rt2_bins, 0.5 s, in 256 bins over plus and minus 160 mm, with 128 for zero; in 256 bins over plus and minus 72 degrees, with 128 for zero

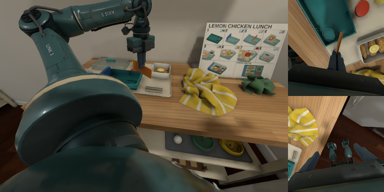R 416 -18 247, 0 0 -100, 0 -100 0, 110. L 294 445 123, 0 -1 -100, 99 14 -1, 3. Base. Head 58 42. Camera 74 71 321, 39 63 -67, 85 -53 0

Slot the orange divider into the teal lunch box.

0 128 128 128 128 128 128 0 107 167 128 128 128 72 255 128 128 128 128 128
